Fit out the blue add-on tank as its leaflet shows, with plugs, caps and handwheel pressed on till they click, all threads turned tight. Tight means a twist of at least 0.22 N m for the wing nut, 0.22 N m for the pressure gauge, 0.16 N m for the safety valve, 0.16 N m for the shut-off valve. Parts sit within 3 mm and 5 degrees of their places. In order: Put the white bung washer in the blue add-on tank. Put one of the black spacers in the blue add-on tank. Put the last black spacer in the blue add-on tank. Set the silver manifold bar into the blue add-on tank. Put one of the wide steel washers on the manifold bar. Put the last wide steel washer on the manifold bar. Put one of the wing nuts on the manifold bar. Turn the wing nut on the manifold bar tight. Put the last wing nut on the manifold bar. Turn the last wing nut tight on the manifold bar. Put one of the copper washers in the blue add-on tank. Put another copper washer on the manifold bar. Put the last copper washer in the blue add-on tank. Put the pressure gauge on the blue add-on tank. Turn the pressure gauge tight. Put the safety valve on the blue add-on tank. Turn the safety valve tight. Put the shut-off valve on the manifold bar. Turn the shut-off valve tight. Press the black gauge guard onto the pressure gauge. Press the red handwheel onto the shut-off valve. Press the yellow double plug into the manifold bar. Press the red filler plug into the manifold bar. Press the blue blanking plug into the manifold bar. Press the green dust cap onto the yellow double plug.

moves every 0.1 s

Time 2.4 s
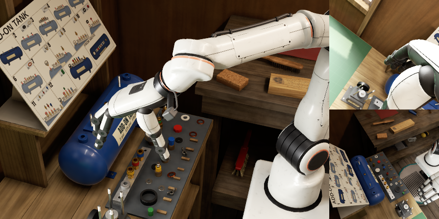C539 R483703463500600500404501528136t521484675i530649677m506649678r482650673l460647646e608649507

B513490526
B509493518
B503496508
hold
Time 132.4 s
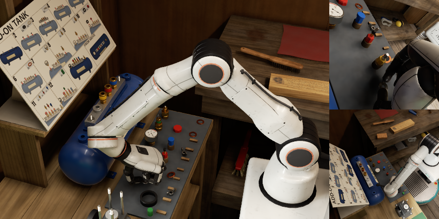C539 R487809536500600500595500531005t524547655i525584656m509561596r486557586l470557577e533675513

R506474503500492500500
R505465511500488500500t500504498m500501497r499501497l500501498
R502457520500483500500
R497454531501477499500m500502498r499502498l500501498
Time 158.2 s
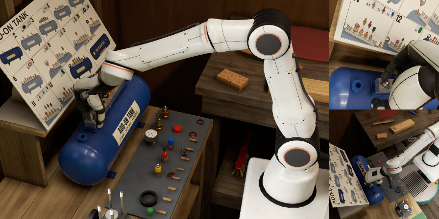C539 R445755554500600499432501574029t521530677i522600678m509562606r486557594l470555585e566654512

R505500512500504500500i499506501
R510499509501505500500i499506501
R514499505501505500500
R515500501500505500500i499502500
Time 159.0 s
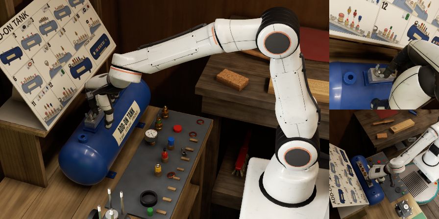C539 R453756554499600500443500582033t521530677i520608678m509562606r486557594l470555585e571652511

R498499484500505499500i500492499
R493500485500504500500i501492499
R489500487500504500500i501492499
R486500491500504500500
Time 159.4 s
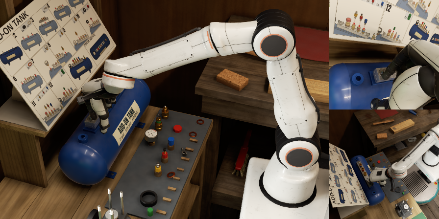C539 R449755549500600500449500586030t521530677i520601677m509562605r486557594l470555585e568653510

R484500496500503500500i502495500
R484500502500503500500
R487500507500504500500i501501501
R491501511500504500500i500503501
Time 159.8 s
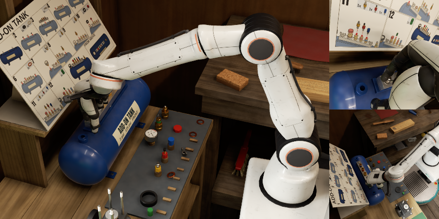C539 R443756550500600500455500589027t521530677i522595677m509562605r486557594l470555585e561656510

R497501512500504500500i500505501
R502500513500504500500i499507501
R507500511500504500500i499508501
R512501508500505500500i498509501
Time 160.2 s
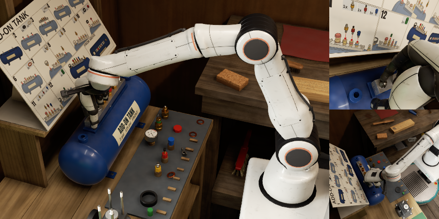C539 R444756555500600500460500592029t521531677i523599678m509562606r486557594l470555585e559657512

R513502505500504500500i498508501
R512502501i498506501
R509500497i498502500
R507500496
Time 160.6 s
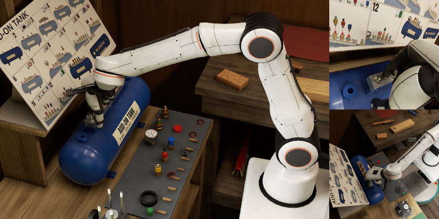C539 R448756556500600500462500593033t521530677i521608679m509562606r486557594l470555585e562656512

R505500497i499498500
Ri500496500
Ri500495499
Ri500494499
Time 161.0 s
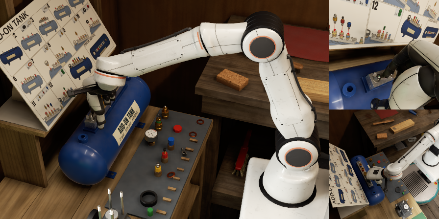C539 R449756556500600500462500593033t521530677i521606678m509562605r486557594l470555585e562656512

Ri500494499
Ri500494499
Ri501493499
Ri501493499
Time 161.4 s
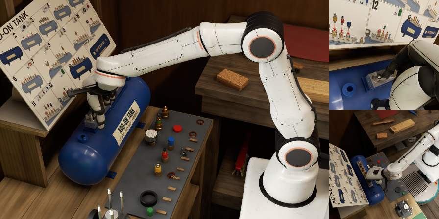C539 R449756556500600500463500593032t521530677i521604678m509562605r486557594l470555585e562656512

R503499496i501493499
R504499494
R504499493i501493499
R504499493
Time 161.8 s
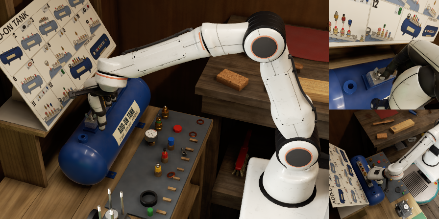C539 R450756555500600500463500593031t521530677i521604678m509562605r486557594l470555585e563655511

hold
Ri500492499
R501499497
hold
R501499495i501491499
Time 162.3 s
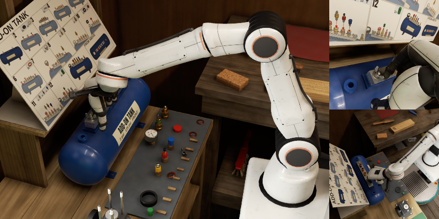C539 R450756554500600500463500593031t521530677i521604678m509562605r486557594l470555585e564655511

R500499489
R500499485
R500500489
R500500493i502486499
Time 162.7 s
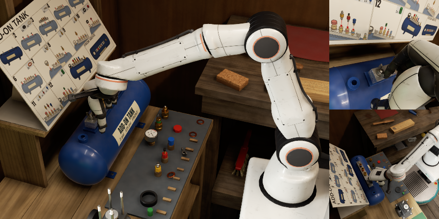C539 R450756551500600500463500593033t521530677i520607679m509562606r486557594l470555585e564655510

Ri503485498
Ri503483498
R499500494i503482497
R497500493i503481497
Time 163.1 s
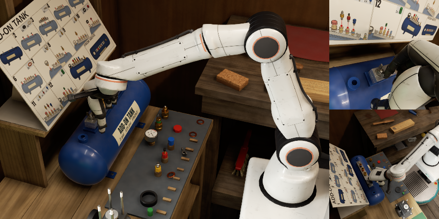C539 R450756551500600500464500593033t521530677i520607679m509562605r486557594l470555585e564655510

R496500492i504480497
Ri504480497
Ri505479497
R497500493i505479496
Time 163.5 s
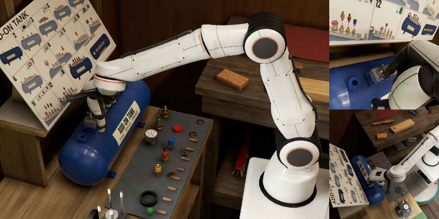C539 R450756551500600500465500594032t521530677i520605678m509562605r486557594l470555585e563655510

Ri505479496
Ri505479496
Ri505479496
R500500496
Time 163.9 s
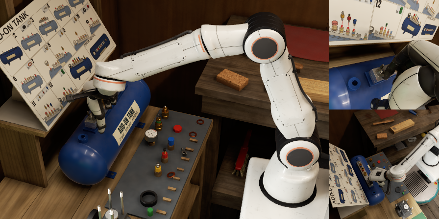C539 R450756551500600500465500594031t521530677i520604678m509562605r486557594l470555585e563655510

R504499501i505478496
R506498503
R506495502
R504490501i501494498
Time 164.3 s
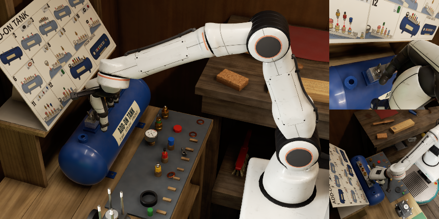C539 R452755552500600500463500593021t521530677i525583674m509562606r486557594l470555585e565654510

R504486502i498511503
R507484501500500500500i497517504
R511484501500501500500i497515503
R525492503499504500500i498508501
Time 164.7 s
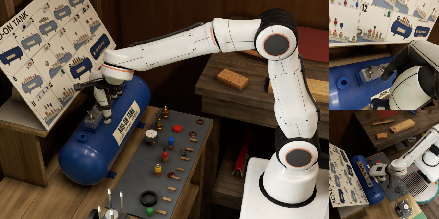C539 R456749554500600500464500593029t521531677i522600678m509562606r486557594l470555585e570653510

R543506506498508499500t500502500i499502500
R555517508498511499500
R558521508498513499500
R557525508497515498500
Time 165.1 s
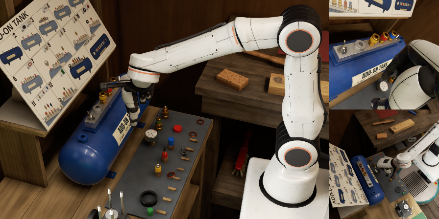C539 R479756558499600496481504598028t522532677i522601678m509562606r486557594l470555585e583650509

R554527508496516498500
R555531508496517498500
R553532508497517499500
R551534508497517499500
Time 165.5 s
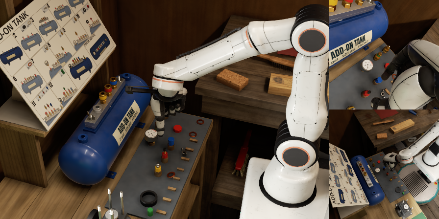C539 R502770561498599490506511599028t522532677i522601678m509562606r486557594l470555585e591649508

R548537507497516499500
R543541506497514499500
R538542505498513499500
R528539504499510499500
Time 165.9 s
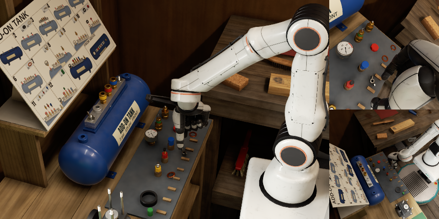C539 R520788564495599485527516595028t522532677i522601678m509562606r486557594l470555585e589649509

R517533502500507500500
R509524500500504500500
R505516499500502499500
R503508499
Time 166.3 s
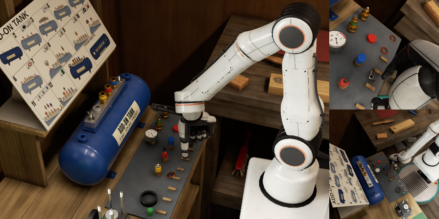C539 R523798565495599484532516593028t522532677i522601678m509562606r486557594l470555585e582650513

hold
hold
R500508499
R500516500
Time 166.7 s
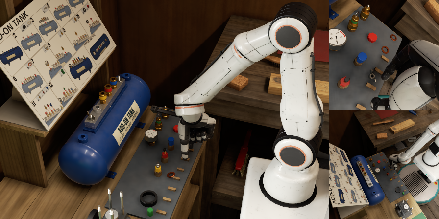C539 R523801565495599485532516593028t522532677i522601678m509562606r486557594l470555585e580650514

R500516500
R500513499
R499510499
R496507500
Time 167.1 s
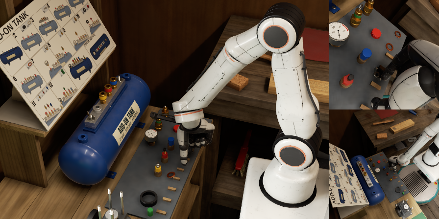C539 R522806565495599485532516593028t522532677i522601678m509562606r486557594l470555585e574652517

R492503500
R490501500
R488499501
R489499501
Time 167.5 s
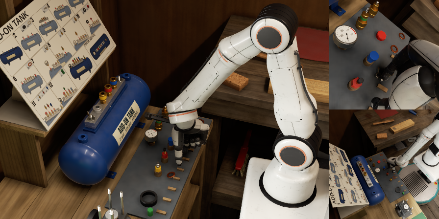C539 R518807566495599485532516593028t522532677i522601678m509562606r486557594l470555585e570653518

R490499501
R494497500
R498491500
R501484499
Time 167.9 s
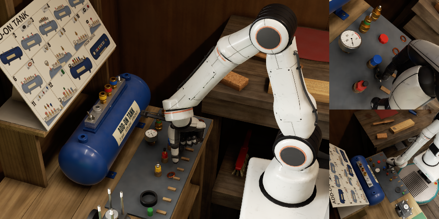C539 R515804566495599485532516593028t522532677i522601678m509562606r486557594l470555585e570654518

R502481499
R501482499
R500488499
hold
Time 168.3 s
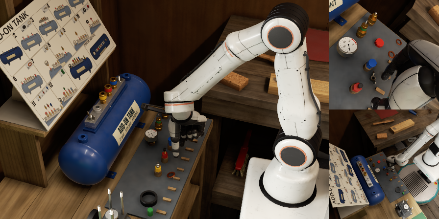C539 R516798566495599485532516593028t522532677i522601678m509562606r486557594l470555585e576651515

hold
hold
hold
R509499497501507499500t500506500i500495500
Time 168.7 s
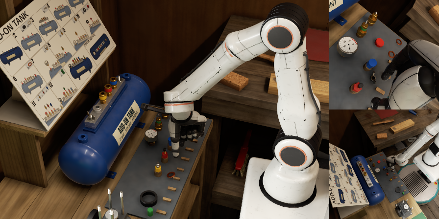C539 R516798566495599485533516593027t522533677i522600678m509562606r486557594l470555585e576652515

R517499494502514497500t500512500i500489500
R521500493502521495500t500513500i500488500
R520501495501527493500t500501500i500499500
R511501502500530492500t500504499i500495499m500500498r500501499l500500499
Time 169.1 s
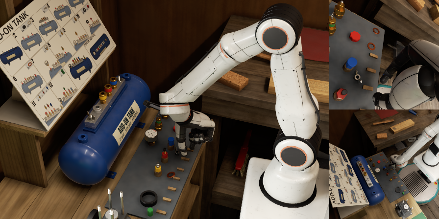C539 R524798565498599489565510576013t522543677i522591678m509562606r486557594l470555585e573652516

R499502509499530491500t500501500i500497500m499500500r500501500l501500500
R487503512498529491500t500504500
R481504511497528492500t499500500i499500500m500500501
R481503508497522494500t500506498i501494498m500500499r500500499l500500499
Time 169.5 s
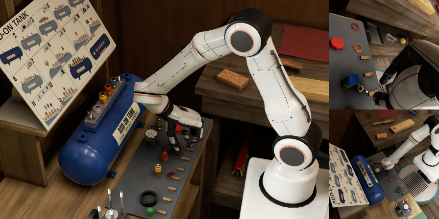C539 R519799569505599485591502541008t521546677i522588678m509562605r486558594l470556585e556661526

R484502506498514497500t500502500i500498500m500500501r500499500l499500500
R491501502499507499500t500503500i500497500m500500499l500500499
Rt500505499i500495499m500500496r500500497l501501497
Rt500499500i500501500m500500501r500501500l501500500
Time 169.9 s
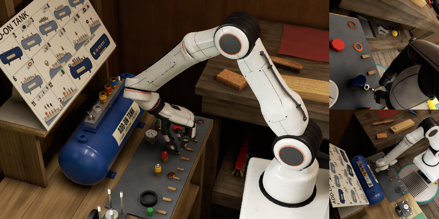C539 R515800570506598483595500532000t522551676i523582677m509562603r486557592l470556582e550665530

Rm500500502r500500501
Rr500500502
Rl500500501
R501503500
R501510500
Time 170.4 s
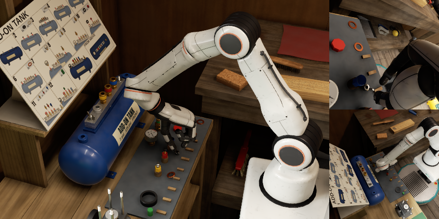C539 R515800571505598483595500533005t521548676i522585678m509562606r486557594l470556584e550666530

R501515500
R501513499
R501511499t500504500i500497500
R501510499
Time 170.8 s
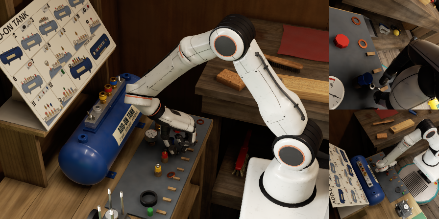C539 R515806571506598483595500533004t521548676i522585678m509562606r486557594l470556585e547668532

R501507499i500496500
Rt500503500i500496500
Rt500503500
Rt500503500i501496500
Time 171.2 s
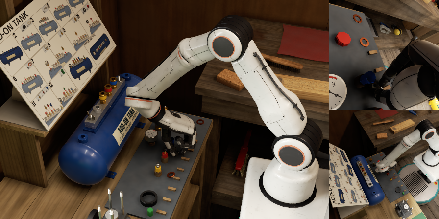C539 R515808571505598483595500533000t522553676i523580678m509562606r486557594l470556585e546669532

Rt500503500i501496500
Rt499503500i500496500
Rt500503500i500499500
Rt500502499i500497499m500500499
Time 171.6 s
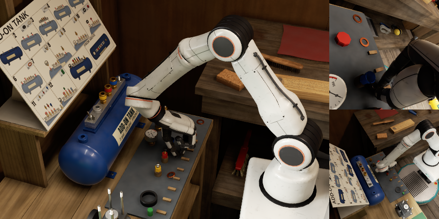C539 R516808571505598483595500533000t521555677i523578678m509562606r486557594l470556585e546669532

Rt501506497i501493497m500500496r500501497l500500497
R500498499t501510496i502488495m500499495r500500496l501500496
R500493499t501511496i502489496m500500495r500500496l501501496
R500488499500499500500m500500495r500500496l501501496
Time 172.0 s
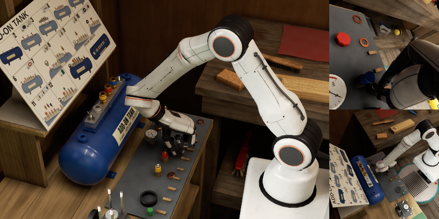C539 R515807571505598483595500533000t521556676i523576677m509562601r486557590l470556581e547668532

R500484500500498500500m500500496r500500496l501501496
R498479501500495500500t501510497m500500496r500501496
R496472503500490500500m500500496r500501496l500501497
R491465508501484500500
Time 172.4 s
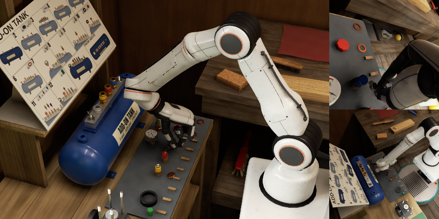C539 R514798572507598483591501541000t521556676i523576677m509562595r486558585l470557577e551664529

R484459513501478500500m500500496r499501496l500501497
R479459517500474499500
R477461520500471499500m500501496r499501497l500501497
R476465521501470500500
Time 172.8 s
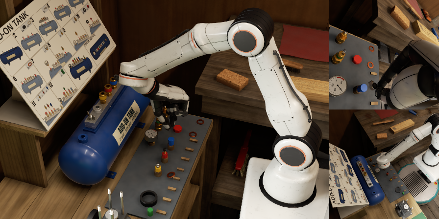C539 R506780580513598487569501572000t521556676i524576677m509563591r486559581l469558573e558659524

R475468521501470500500m500501498r500502498l500501499
R474471522501469500500
R474473522501469501500
R474474523501469501500
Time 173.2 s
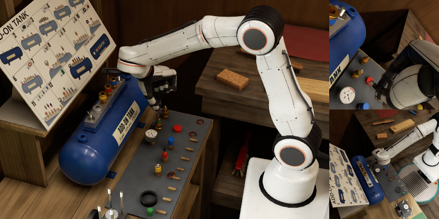C539 R495767590518598494530501596000t521556676i524576677m509564590r486560580l469559572e563656521

R474474523501470501500
R473475525501470501500
R472476526501470502500
R469476528501471502500
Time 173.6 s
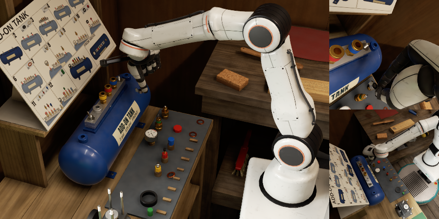C539 R483757602519598502484501599000t521556676i524576677m509564590r486560580l469559572e567655522

R468477529501472502500
R469480529500475502500
R473484526500481503500
R478490520501487503500
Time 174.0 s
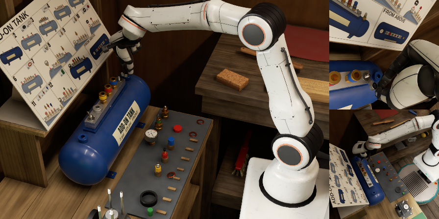C539 R469748615517598508449502586000t521556676i524576677m509564590r486560580l469559572e564658528

R484496515501491502500
R490499509501495502500
R497500504501498502500
R500500500
